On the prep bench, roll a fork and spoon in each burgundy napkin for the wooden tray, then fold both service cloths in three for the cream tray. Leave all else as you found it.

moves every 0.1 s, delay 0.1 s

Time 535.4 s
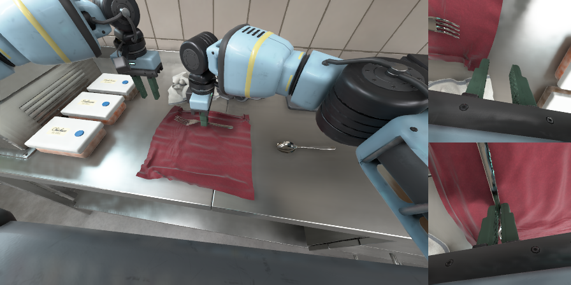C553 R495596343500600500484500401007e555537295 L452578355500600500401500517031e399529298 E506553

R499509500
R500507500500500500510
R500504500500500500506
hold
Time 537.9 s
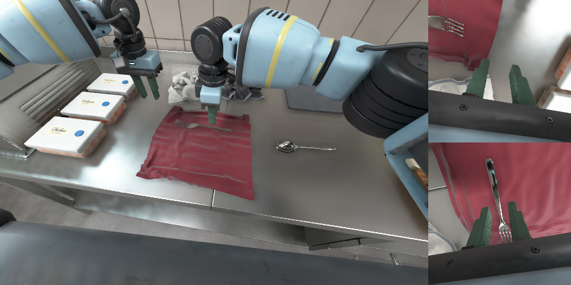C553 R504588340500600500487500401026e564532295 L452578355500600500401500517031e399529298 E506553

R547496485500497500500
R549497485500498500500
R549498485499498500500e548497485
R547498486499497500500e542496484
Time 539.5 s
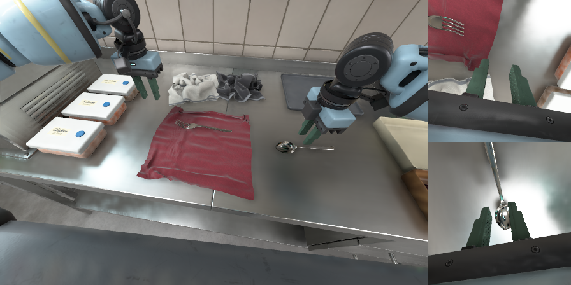C553 R568589321500600500503500400026e624533269 L452578355500600500401500517031e399530298 E506553

R510502497
hold
hold
hold
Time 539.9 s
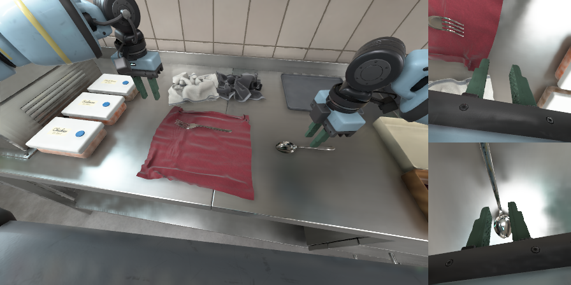C553 R572590320500600500504500400026e627534265 L452578355500600500401500517031e399530298 E506553

R500504501e500505501 Le499505502
R500508501e500509502
R500511500e500507501
R499511500
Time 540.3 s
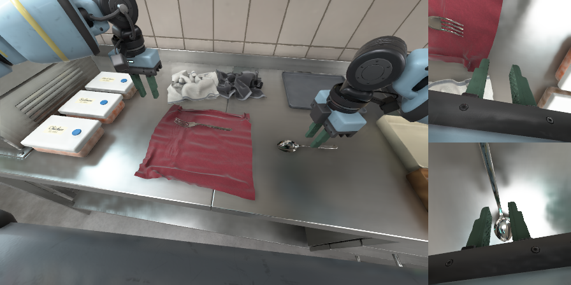C553 R572589319500600500504500400026e627534265 L452576354500600500401500517031e399529297 E506553

R499514500
R499516500
R499512501500501500500
R500510500
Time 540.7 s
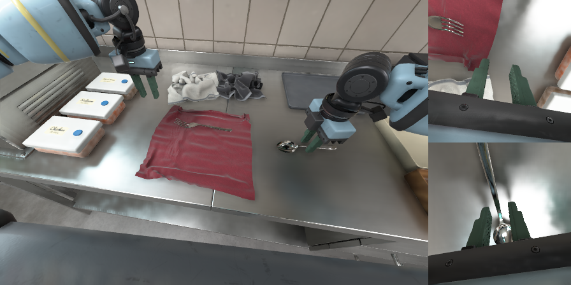C553 R572596319500600500504500400026e627537266 L452577354500600500401500517031e399529298 E506553

R500505500
hold
hold
R500500500500500500475
hold
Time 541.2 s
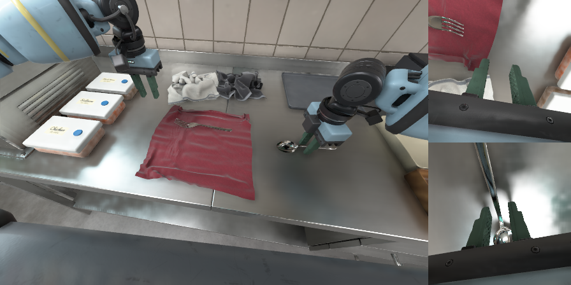C553 R572598319500600500503500400026e627538266 L452577354500600500401500517031e399529298 E506553

hold
hold
hold
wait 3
R500496500
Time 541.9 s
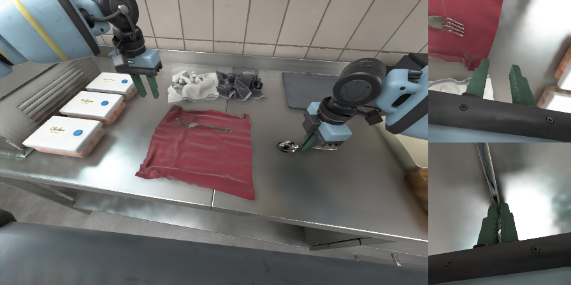C553 R572598319500600500503500400006e627538266 L452577354500600500401500517031e399529298 E506553

R500492500
R499489500
R499488501
R499488501
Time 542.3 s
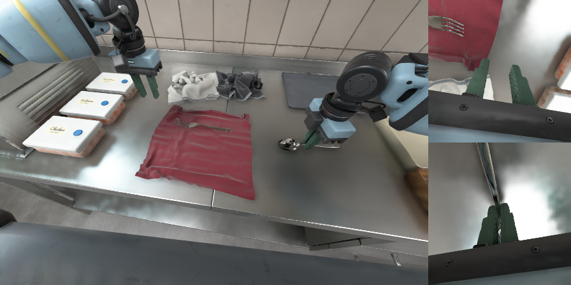C553 R572595319500600500503500400006e627537266 L452577354500600500401500517031e399529298 E506553

R499489501
R498490502
R497491503
R493492504500501500500
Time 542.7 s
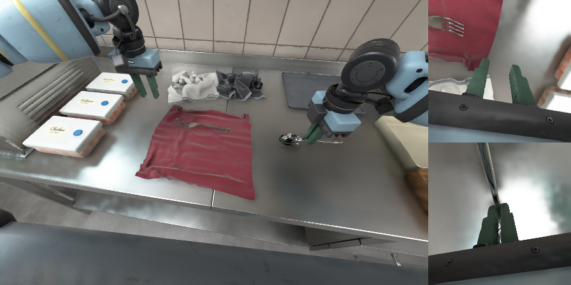C553 R571590320500600500503500400006e626535266 L452577354500600500401500517031e399529298 E506553

R487493505500502500500
R480494507500503500500e487493513
R473495508500503500500
R466495510500502500500
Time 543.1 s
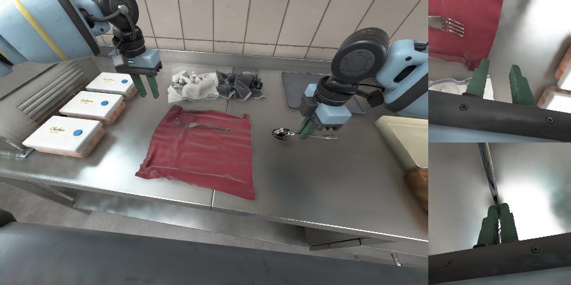C553 R566587322500600500500500400006e622533270 L452577354500600500401500517031e399529298 E506553

R460495511500502500500
R456496512500503500500
R455497513500503500500e463495524
R455498512500503501500e463495521
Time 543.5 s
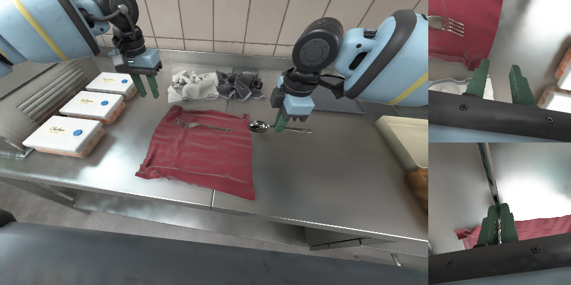C553 R546585328501600500495500400006e609532281 L452576354500600500401500517031e399529298 E506553

R456498512501503501500e462497519
R456499512501503500500e459499518
R456501512500502500500e457500516
R453503513500502501500e456501513
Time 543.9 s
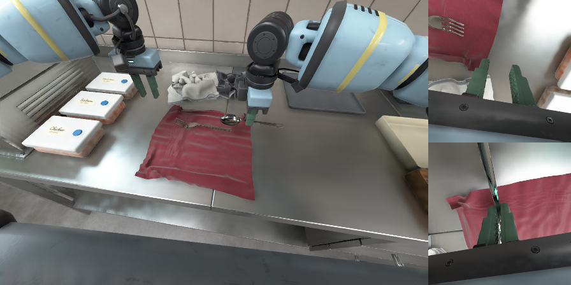C553 R526584334501600500491500400006e592530289 L452576354500600500401500517031e399529298 E506553

R451504514501503501500
R453507513
R455506512500502500500
R462507510500502500500
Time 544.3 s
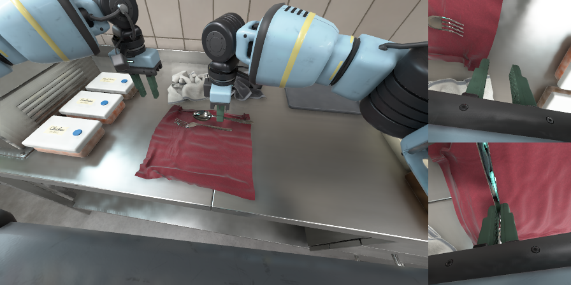C553 R505586340500600500488500401006e571532295 L452576354500600500401500517031e399529298 E506553

R471507508501502500500
R482507505501502501500
R491508503
R496508501500501500500
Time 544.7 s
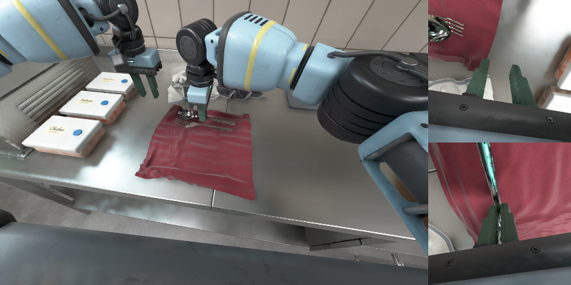C553 R495589342500600500485500401006e555535295 L452576354500600500401500517031e400529298 E506553

R498507500
R499507500
R499508500e499502500
R499508500e498499500
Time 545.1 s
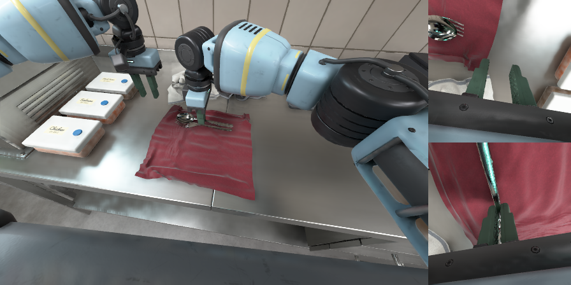C553 R493593343500600500484500401006e553537295 L452576354500600500401500517031e399529298 E506553

R499506500e499501500
R500503500
hold
hold
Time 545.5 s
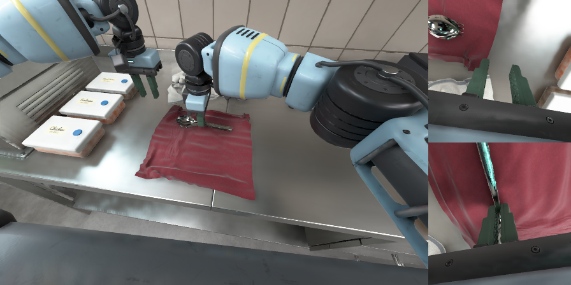C553 R493595343500600500484500401006e553537295 L452576354500600500401500517031e399529298 E506553

R500501500
R500503501
R500503501
R500502500500500500510
R500501500500500500504
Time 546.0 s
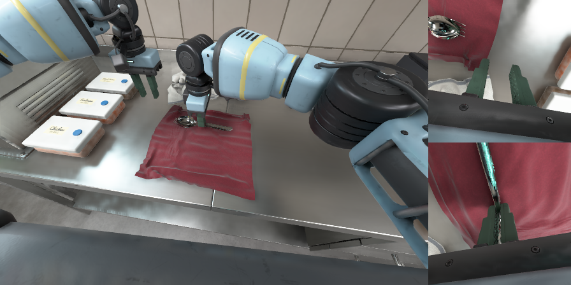C553 R493596343500600500484500401006e553538295 L452576354500600500401500517031e399529298 E506553

R500501500500500500510
hold
hold
hold
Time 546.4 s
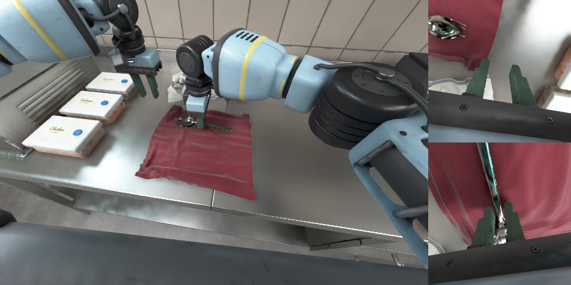C553 R493597343500600500484500401016e553538295 L452576354500600500401500517031e399529298 E506553

R500499500500500500506
hold
hold
hold
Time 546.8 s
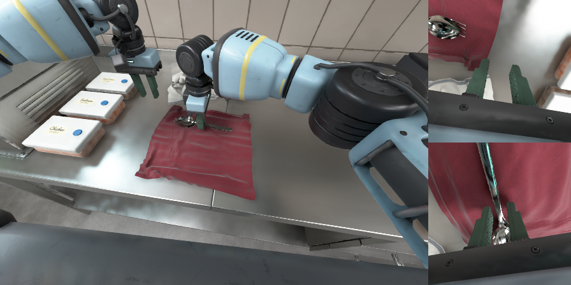C553 R493596343500600500484500401022e553538295 L452576354500600500401500517031e399529298 E506553

R500496500
R500492500
R500490500
R500489500
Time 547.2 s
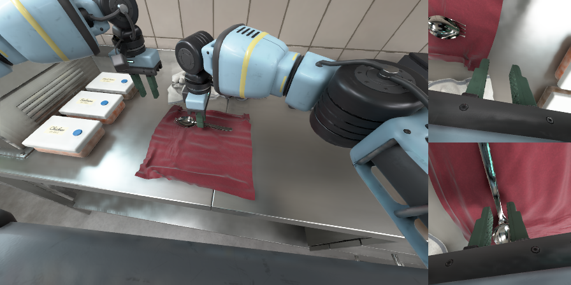C553 R493594343500600500484500401022e553537295 L452576354500600500401500517031e399529298 E506553

R500488500 L501500501
R500489500
R500490500 L501501501
R500492500500501500500
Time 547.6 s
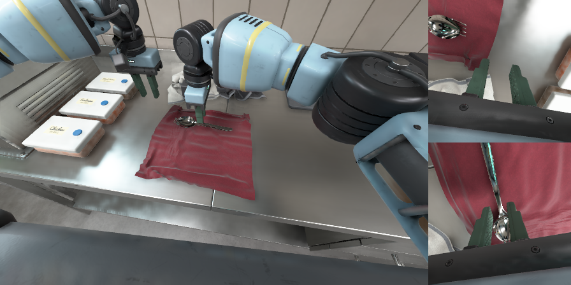C553 R493590343500600500484500401022e553535295 L452576355500600500401500517031e400529298 E506553

R500496500500505500500 L501501501
R501499500499511500503 L501500502
R503500500499515499500 L502500502
R503501501499516499500 L502501502
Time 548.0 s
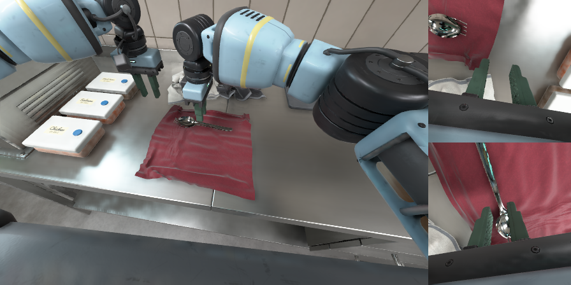C553 R493587343500600499472499404025e553534295 L453577355500600500401500517031e400529298 E506553

R505500502499517499500e499496500 L502501502
R506500502499518500500 L502501502
R508500503499518500500 L502501502
R509501503499518499500 L503502503499500500500
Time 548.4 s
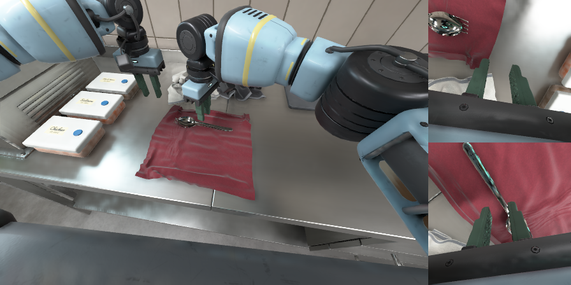C553 R496588344501600498448499415025e553533295 L454577356500600500401500517031e402529299 E506553

R510500504499519499500 L504502503498500500500
R511499504499519499500 L505503503498500500497
R513500505499518500500 L506504504499500501497
R514500505499518500500 L507504505499500501497
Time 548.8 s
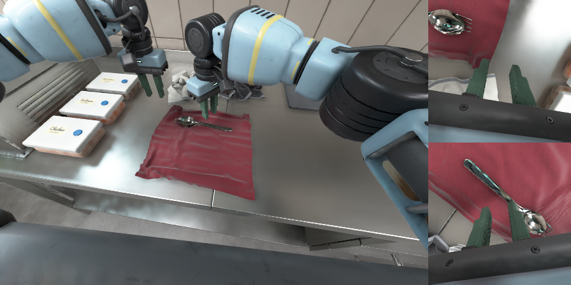C553 R500588345502600496428499431025e555533295 L455578357500600498401501517031e404530300 E506553

R515500505499518499500 L507505505499500500500
R516500506499518499500 L508506505499500500500
R516500507499518500500e508498501 L508506505499500500500
R517500507499517500500e508497501 L510505505499500500500
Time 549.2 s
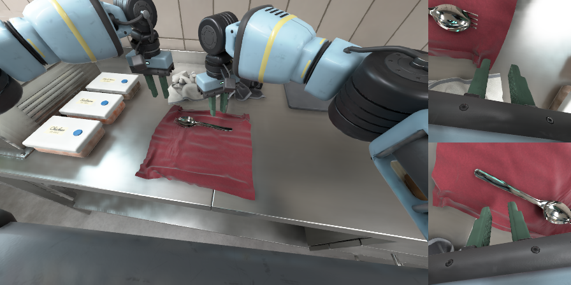C553 R507588348501600495410499456025e559534295 L459581360499600496401500517028e409531302 E506553

R518500507499516499500e508497500 L510505506499500500500
R517500506499516499503 L510506506499500500500
R518500507499516499500 L509507506499500500500
R518500507499515500500 L509507506499500501500
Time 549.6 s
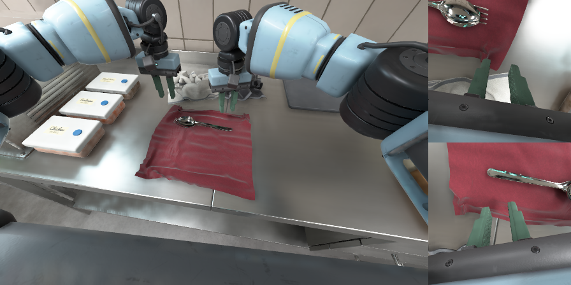C553 R515587351500600493402499481029e563533295 L463583362500600494401501517028e415532304 E506553

R517500507499513500500 L509506506499500501500
R517500506499513499500 L509505506499500500500
R515500506500512499500 L508505505
R514500506500511500500 L508505505499500500500
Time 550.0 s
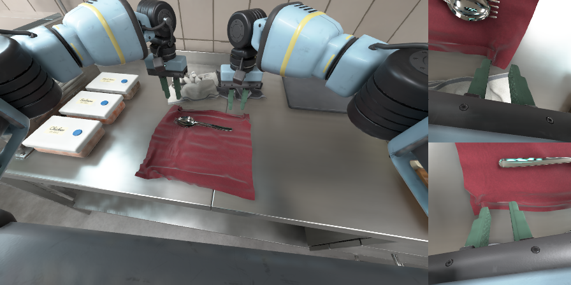C553 R523588354500600492400500502028e566533295 L467586365499600492401500516028e422534306 E506553

R514500505499510500500 L507505505
R512500504499508499500 L507505504
R506500502500505499500
hold
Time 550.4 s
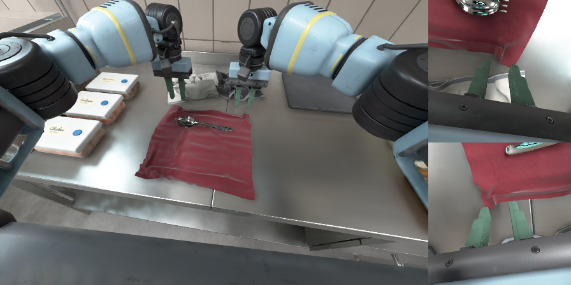C553 R528588356499600491401500515028e569534295 L470588367499600492401500517028e427535307 E506553

R500500500
hold
R500501500 L501501500
R500505500 L500505499
R500511499 L499510498
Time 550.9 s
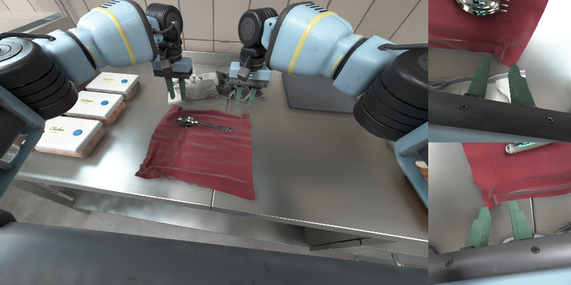C553 R528588356499600492401501516028e569534295 L470588367499600492401500517028e428535307 E506553

R500514499 L498513498
R500515499 L499514497
R500514499 L500514497
R501513499 L499513498
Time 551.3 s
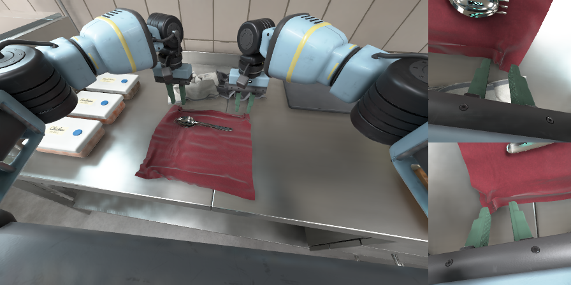C553 R528593355499600491401501516028e570537295 L470593366499600492401500517028e426538307 E506553

R501512500 L499511499
R500509500500500501500 L500509500
R499506500 L500506500
R500504500 L500504500
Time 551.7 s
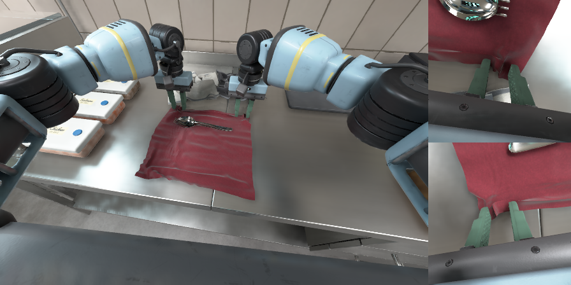C553 R528598355499600491401500516028e571539295 L470598365499600492401500517028e425540307 E506553

hold
hold
R500503500500500500495 L501502500499500500495
hold
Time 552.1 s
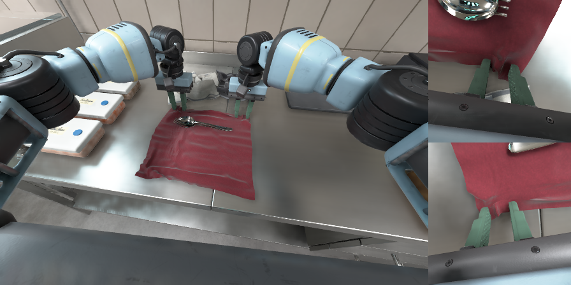C553 R528599355498600492401500516028e571540295 L470599365499600492401500517028e425541307 E506553

R499502500
Re499498500
R499502500499500500495 L501502500500500500495
hold
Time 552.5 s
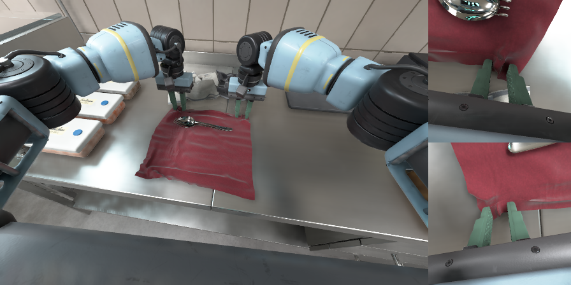C553 R528599355499600492401500516024e571539295 L470598365499600492401500517023e426541307 E506553

hold
hold
R499502500500500500495 L501502500500500500495
hold
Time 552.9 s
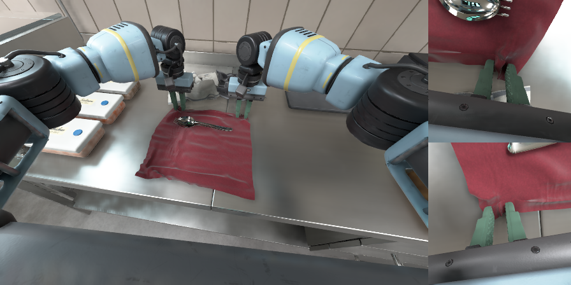C553 R528599355499600491401500516014e570539295 L470599365498600492401500516014e426541307 E506553

hold
hold
R499502501500500500496 L501502500499500499496
hold
R499502500 L501502500
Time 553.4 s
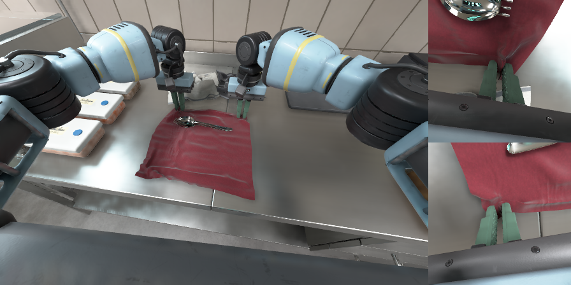C553 R528599355499600492401500516010e570539295 L470599365499600492401500516010e426541307 E506553

hold
R499502500500500500497 L501502500500500500497
hold
R499502501500500500503
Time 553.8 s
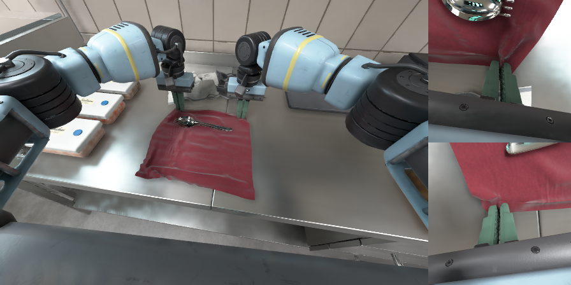C553 R528599355499600492401501516004e570539295 L471599365499600492401500516004e426541307 E506553

hold
R500502500500500500495 L501502500500500500495
R499502500
hold
